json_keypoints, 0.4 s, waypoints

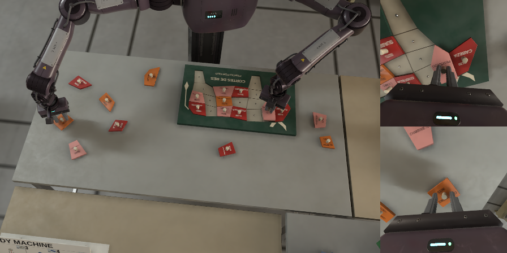R 296 -701 29, -1 0 -100, 11 -99 0, 30. L 397 180 46, 0 0 -100, 63 78 0, 12. Base. Camera 1060 -284 1345, -44 8 -90, 16 99 1
{"right": {"points": [296.3, -701.5, 149.0, 292.8, -676.4, 29.0, 298.4, -726.4, 28.9]}, "left": {"points": [397.5, 180.2, 165.8, 407.4, 193.1, 45.8, 386.9, 167.9, 45.8]}, "base": [0.0, 0.0, 0.000]}

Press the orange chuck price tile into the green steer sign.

{"right": {"points": [294.8, -702.2, 142.7, 293.4, -692.0, 22.7, 295.7, -712.2, 22.7]}, "left": {"points": [397.4, 179.6, 165.0, 403.7, 187.7, 45.1, 390.9, 171.9, 45.0]}}
